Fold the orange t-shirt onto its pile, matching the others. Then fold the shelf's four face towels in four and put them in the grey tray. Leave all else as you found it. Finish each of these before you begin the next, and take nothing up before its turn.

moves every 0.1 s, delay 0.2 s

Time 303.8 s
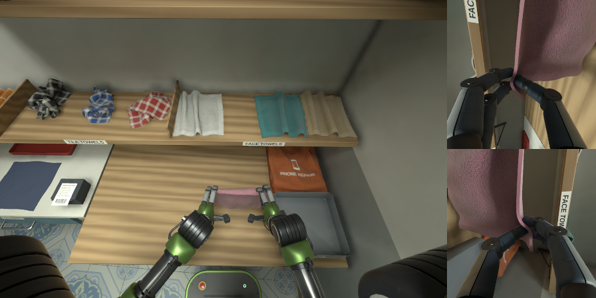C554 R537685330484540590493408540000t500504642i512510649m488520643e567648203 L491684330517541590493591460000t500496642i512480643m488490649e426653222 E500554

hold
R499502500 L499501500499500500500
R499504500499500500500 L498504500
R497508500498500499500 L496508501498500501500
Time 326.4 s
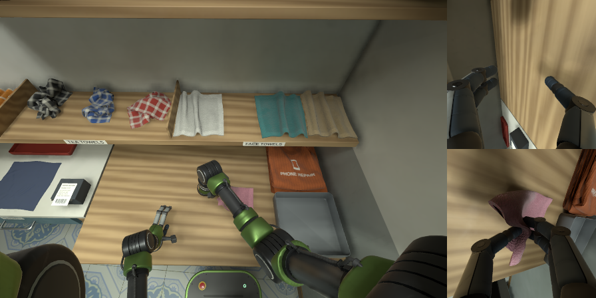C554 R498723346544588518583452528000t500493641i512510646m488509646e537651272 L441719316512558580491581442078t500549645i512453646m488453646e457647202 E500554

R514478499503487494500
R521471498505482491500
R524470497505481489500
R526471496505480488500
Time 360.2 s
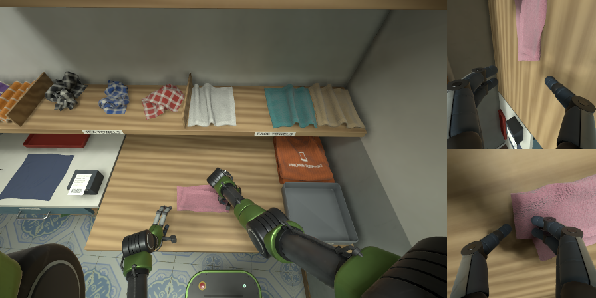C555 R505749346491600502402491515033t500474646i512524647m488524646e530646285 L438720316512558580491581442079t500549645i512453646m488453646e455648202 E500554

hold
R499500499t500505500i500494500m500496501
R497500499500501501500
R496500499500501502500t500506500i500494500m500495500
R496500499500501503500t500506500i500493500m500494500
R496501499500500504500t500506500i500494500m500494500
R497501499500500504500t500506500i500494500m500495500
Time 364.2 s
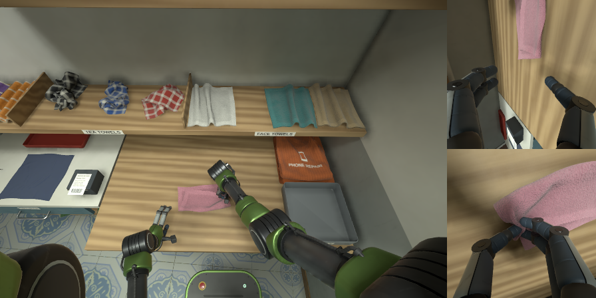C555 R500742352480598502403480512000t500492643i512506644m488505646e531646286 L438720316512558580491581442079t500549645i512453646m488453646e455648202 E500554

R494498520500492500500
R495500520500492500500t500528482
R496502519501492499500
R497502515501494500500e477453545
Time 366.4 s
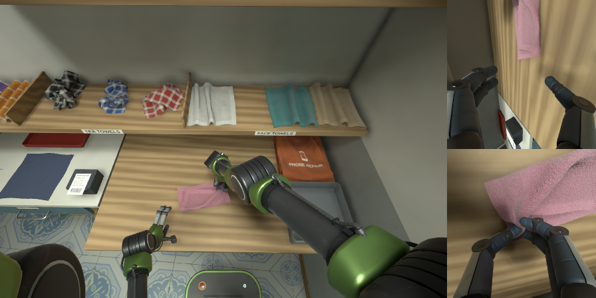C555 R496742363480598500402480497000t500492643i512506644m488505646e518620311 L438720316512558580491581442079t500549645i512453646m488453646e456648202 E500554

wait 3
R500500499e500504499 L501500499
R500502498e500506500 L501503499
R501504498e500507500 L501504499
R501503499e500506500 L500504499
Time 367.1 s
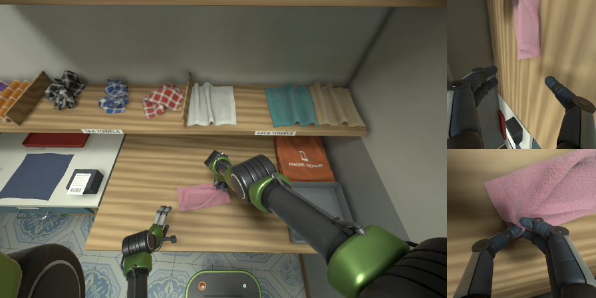C555 R496741364480598500402480497000t500492643i512506644m488505646e518620311 L438720316512558580491581442079t500549645i512453646m488453646e456648202 E500554

R501502499e500504500
Re500503500
hold
hold
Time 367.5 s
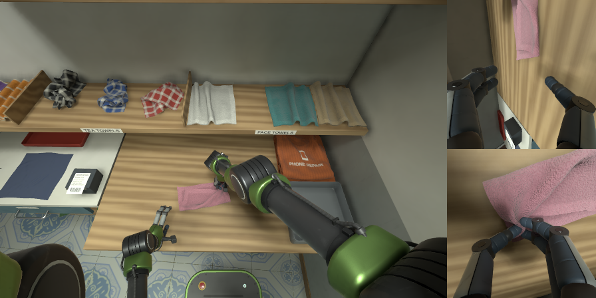C555 R497742363480598500402480497000t500492643i512506644m488505646e519621310 L439721316512558580491581442079t500549645i512453646m488453646e456649201 E500554

hold
R500499499500499500500
R499501501500497501500
R498503503501493502500
R497506504502489503500
R497506505504484504500e511523483
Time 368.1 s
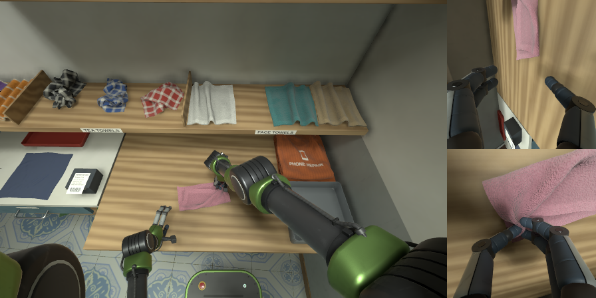C555 R496742364479598499402479496000t500492643i512506644m488505646e520624308 L439721316512558580491581442079t500549645i512453646m488453646e456649201 E500554

R498506504505481504500e514530477
R499504503505479504500e518535470
R501502501506478503500e519535468
R503499500506479503500
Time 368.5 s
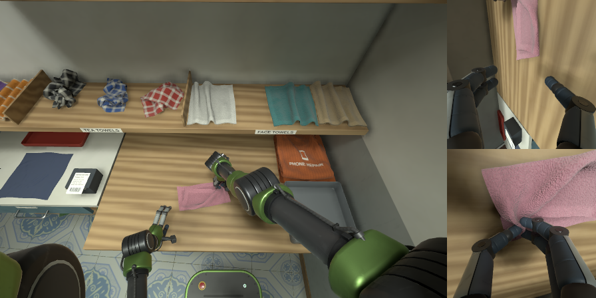C555 R495744365476597499405476478000t500492643i512506644m488505646e524632302 L439721316512558580491581442079t500549645i512453646m488453646e456648201 E500554

R504497499506482502500 L501499499
R505496498505485501500
R504497497504489500500
hold
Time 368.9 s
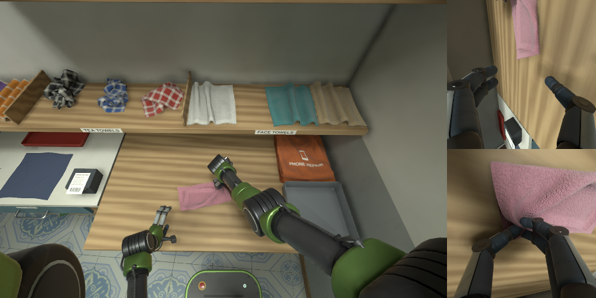C555 R496744366473596499413475457000t500492643i512506644m488504646e530642292 L439721316512558580491581442079t500549645i512453646m488453646e456649202 E500554

hold
hold
hold
hold
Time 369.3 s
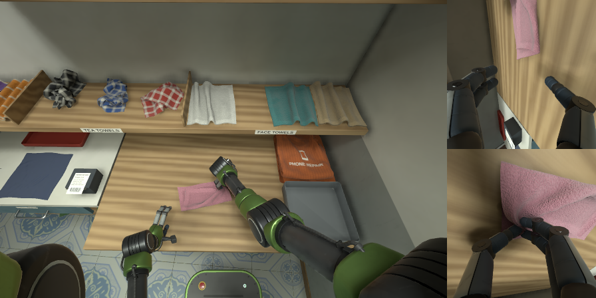C555 R496744365474596499417477450000t500492643i512506644m488504646e531644290 L439721316512558580491581442079t500549645i512453646m488453646e456649202 E500554

hold
R501498499
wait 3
R501500499500501500500 L502501503499500500500t500498500i500502500m500502500
R501500499500503500500 L504502507497500501500t500490500i500510500m500510500
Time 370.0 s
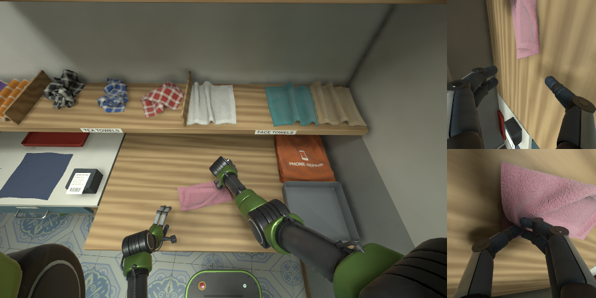C555 R496744365474596499417477450000t500492643i512506644m488504646e531644289 L439721316512558580491581442079t500549645i512453646m488453646e456649202 E500554

R501500499500506500500 L506504513495500501500t500488500i500512500m500512500
R500500499500508500500 L508505518493499501500t500488500i500512500m500512500
R500500499500511500500 L509508524491499501500t500488500i500512500m500512500
R500501499500513500500 L511510529490499501500t500491498i500506499m500506499
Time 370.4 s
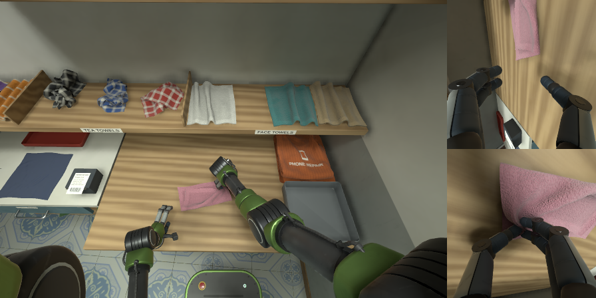C555 R497744365474596501414477454000t500492643i512506644m488504646e531644290 L440722319512562578491579439057t500538645i512463647m488463646e452651205 E500554

R500501499500514500500 L512511532489499501500t500498500i500502500m500502500
R500501499500514500500 L513512533488499502500t500495499i500504499m500504499
R500501499500515500500 L514512533487499502500t500484496i500513497m500513497
R501502498500515500500 L514512533487499502500t500497500i500502500m500502500
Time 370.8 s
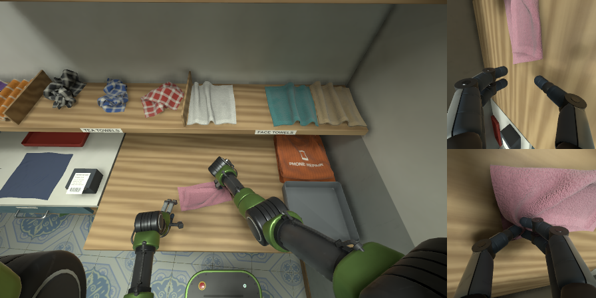C555 R496744365474596504409477465000t500492643i512506644m488505646e530643291 L443725328510569571491572431044t500531645i512469646m488469646e447655214 E500554

R501501499501515500500 L513512533488499502500t500488497i500510498m500509498
R501501499500514500500 L513512533488499502500t500508503i500495502m500495502
R500501499500510500500 L513512533489500501500
R500501498500506500500 L513513533491500501500m500495502
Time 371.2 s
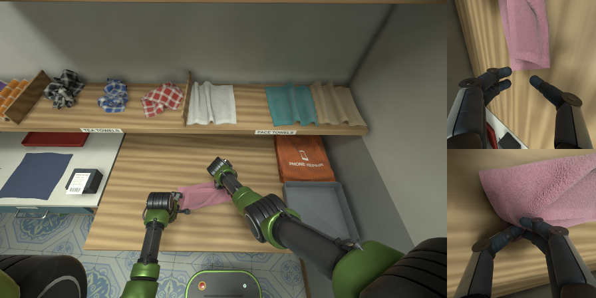C555 R496745365475596509404477482000t500492643i512505644m488505646e528641292 L448731339507580560490560421025t500520643i512478645m488477645e444659235 E500554

L512514533492499501500
L512514533493499501500i500499500
R501501499 L512514533493499501500
R501501499 L511515532493499500500
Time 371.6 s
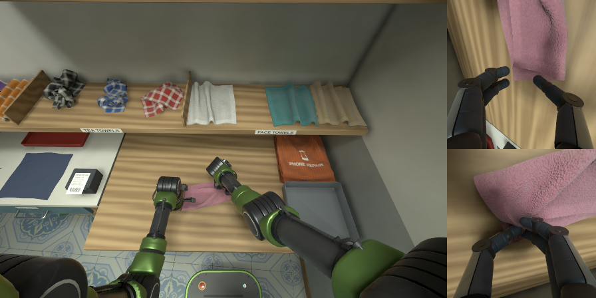C554 R497743365476596510404477488000t500492643i512505644m488505646e528638293 L452733350506585552490552415039t500529646i512472647m488472647e445656252 E500554

L510513529494499500500
L509512525495499500500
L507509519496500501500
R501500498 L506506514497500501500
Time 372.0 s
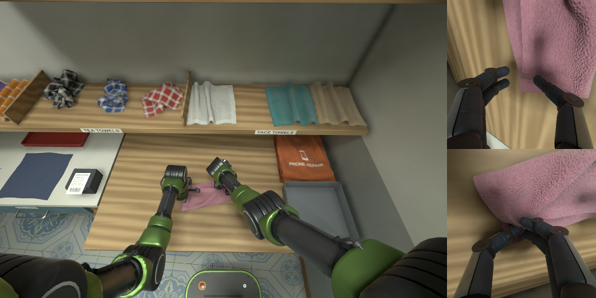C554 R497743365475596510404477487000t500492643i512505644m488505646e528637294 L455737359505588546491547412039t500529646i512472646m488472647e446654264 E500554

hold
L502501504
hold
hold
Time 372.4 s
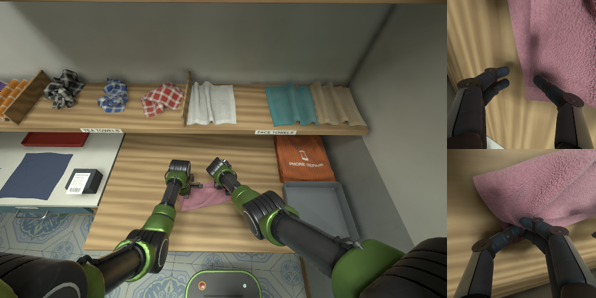C554 R497743365475596510404477487000t500492643i512505644m488505646e528637293 L456740363504590543490544411039t500529646i512472646m488472647e448652274 E500554

L500499499
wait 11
L501501499
L501503499
L500505499
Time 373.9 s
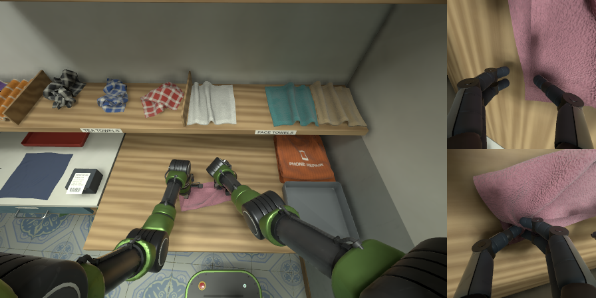C554 R497743365475596510404477487000t500492643i512505644m488505646e528637293 L456740363504590543490544411039t500529646i512472646m488472647e448651274 E500554

hold
L500502499
hold
R500500499 L501499499
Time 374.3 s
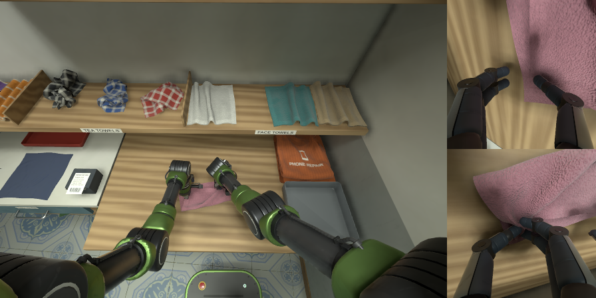C554 R497743365475596510404477487000t500492643i512505644m488505646e528637293 L456741363504590543490544411039t500528646i512472646m488472647e448651275 E500554

Lt500501500
hold
L500500500
hold
hold
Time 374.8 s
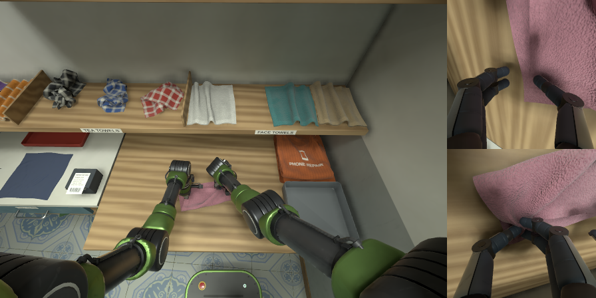C554 R497743365475596510404477487000t500492643i512505644m488505646e528637294 L456741363504590543490544410039t500529646i512472646m488472647e448651275 E500554

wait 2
L498500499
L495500500
L492500500
L491500500t500501500
L490500501
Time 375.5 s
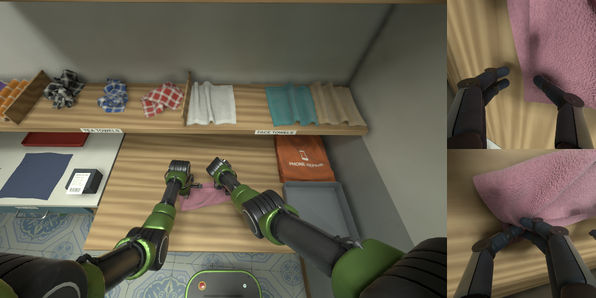C555 R496746365475596510404477487000t500492643i512505644m488505646e527640294 L455744364504590543491544410039t500529645i512472646m488472647e447654275 E500554

L490500501
L490500501500500500500
L491500501
L491500501
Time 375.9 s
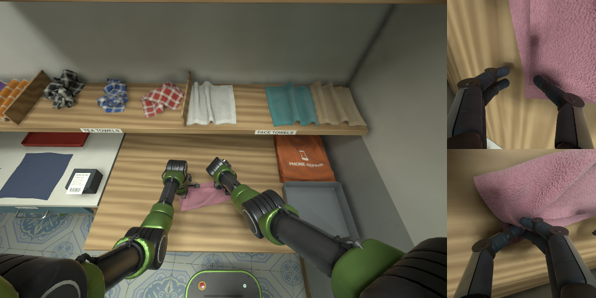C555 R496746365475596510404477487000t500492643i512505644m488505646e527640294 L451744364505590543491543410039t500529645i512472646m488472647e446654275 E500554

L491500501
L491500500
L490500500
L490500500
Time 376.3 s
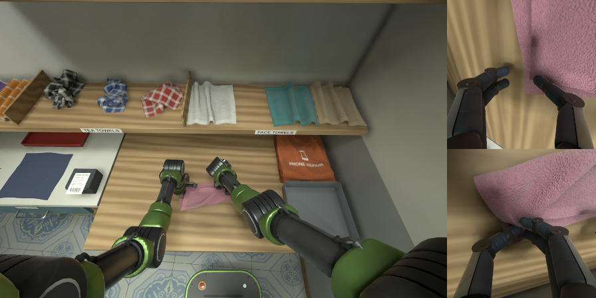C555 R496746365475596510404477487000t500492643i512505644m488505646e527640294 L449744364505590543491543410039t500529645i512472646m488472647e445653276 E500554

L491500501
hold
hold
hold
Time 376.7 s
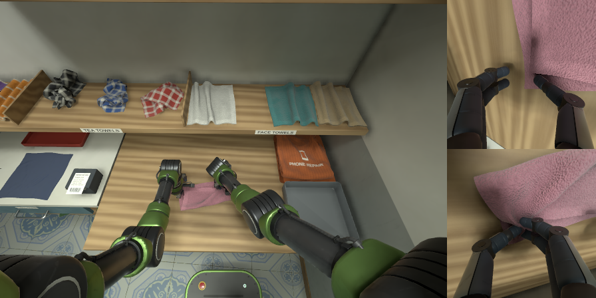C554 R497743365475596510404477487000t500492643i512505644m488505646e528637294 L446741365505590543491543410040t500529645i512472646m488472647e445651276 E500554

L500499499t500499500
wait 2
L500499499500502500500i500501500m500501500
L501498499501505500500t500491498i500507499m500507499
L501497498501510500500t500497500i500503500m500503500
L502496498501513500500t500491497i500507498m500507498
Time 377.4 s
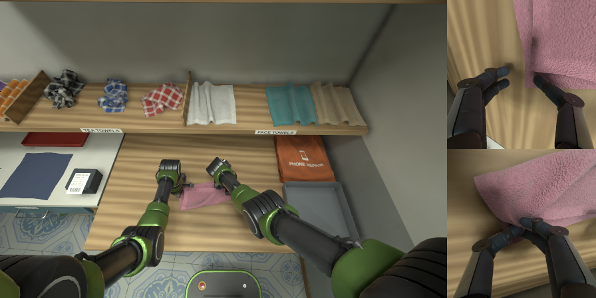C554 R497743365475596510404477487000t500492643i512505644m488505646e528637294 L446741365505590543489544411036t500527645i512473646m488474647e445651276 E500554

L502495497502517499500t500482494i500515496m500515496
L502495497502520499500t500502501i500500501m500499501
L502495496502523499500t500507503m500495502
L502495497502524499500m500492502
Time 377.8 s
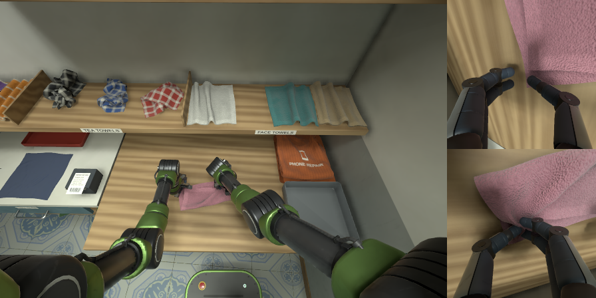C554 R497743365475596510404477487000t500492643i512505644m488505646e528637294 L447740364513589543474545414012t500514642i512484644m488484644e444651274 E500554

L501496496502524499500
L501497496502524499500
L501498496502524499500
L501499496502524499500
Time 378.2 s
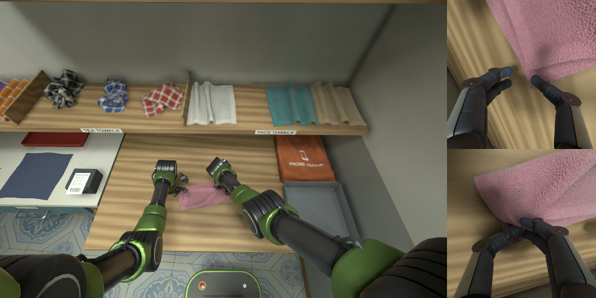C554 R497743365475596510404477487000t500492643i512505644m488505646e528637294 L447739363526588540454547425031t500525646i512477647m488477646e444652273 E500554

L501500495502524499500
L501500494502524499500
L500500494501524499500
L500500494501524499500
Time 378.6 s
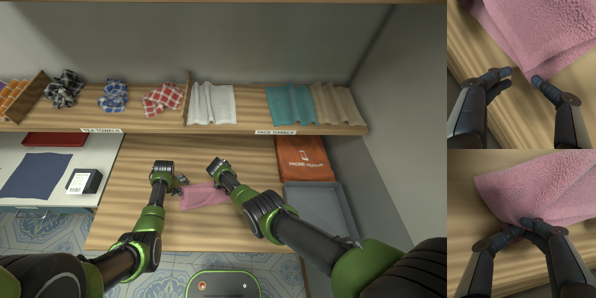C554 R497743365475596510404477487000t500492643i512505644m488505646e528637294 L448739362536587534438549439031t500525646i512477647m488476646e443652273 E500554

L500500495501524499500
L501500494501524499500
L502500494501524499500
L502500494501524499500
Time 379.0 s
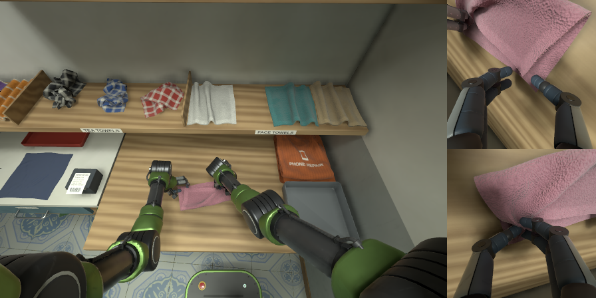C554 R497743365475596510404477487000t500492643i512505644m488505646e528637294 L448739360546586523424551460031t500525646i512477647m488476646e442652274 E500554

L502501495501524499500
L502502495501523499500
L503502496500521500500
L503503496500519500500
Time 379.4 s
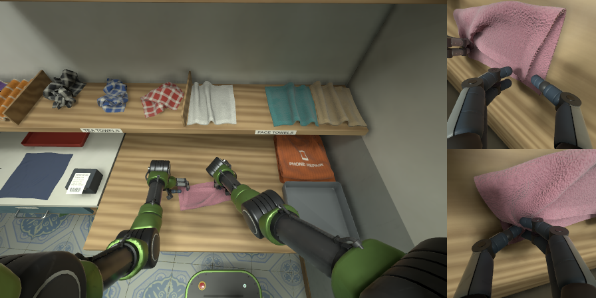C554 R497743365475596510404477487000t500492643i512505644m488505646e528637294 L448740359551585511417552482031t500525646i512477647m488476646e442651275 E500554

L503503497500515500500
L502502497500511500500
hold
L501500498
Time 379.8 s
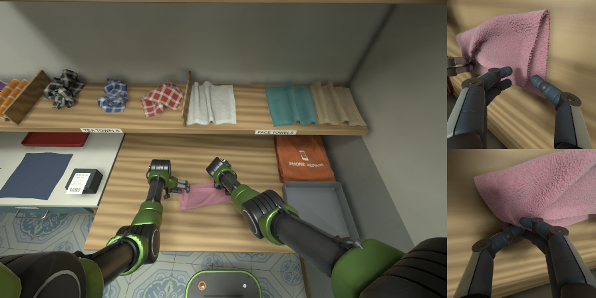C554 R497743365475596510404477487000t500492643i512505644m488505646e528637294 L449741357552585501415552498031t500525646i512477647m488476646e442650278 E500554

hold
L501500499500501500500
hold
hold
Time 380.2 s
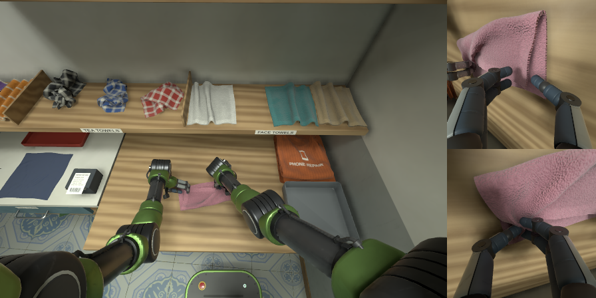C554 R497743365475596510404477487000t500492643i512505644m488505646e528637294 L449741357552585500415552500031t500525646i512477647m488476646e442650278 E500554

hold
L502499498
L503499497
L506500496
L508500495501499500500
